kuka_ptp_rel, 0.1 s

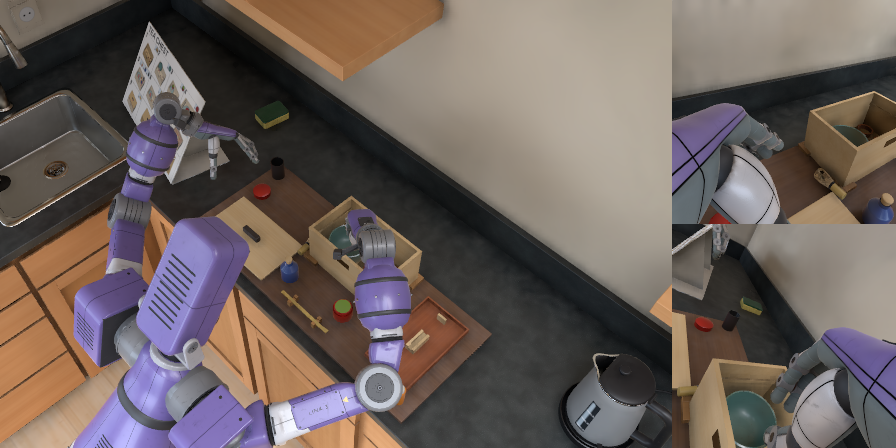R joints 126 33 -66 84 95 -67 1, 595 -21 235, 10 21 -97, 59 78 23, 20, tips 15 29 124, 24 64 125, 7 65 125, -10 40 66. L joints 101 56 -15 74 95 -104 15, 522 346 254, -15 -57 -81, -97 25 0, 96, tips 15 12 123, 21 -106 124, 4 -106 125, -13 -107 122. Torso joints 382. Base. Camera -142 -720 1596, 43 44 -79, 72 -69 1

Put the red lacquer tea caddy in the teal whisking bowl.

R: PTP_REL {A1 0.47, A2 1.75, A3 -1.35, A4 4.32, A5 -2.89, A6 -0.96, A7 6.75}
R: GRIP(19.9)
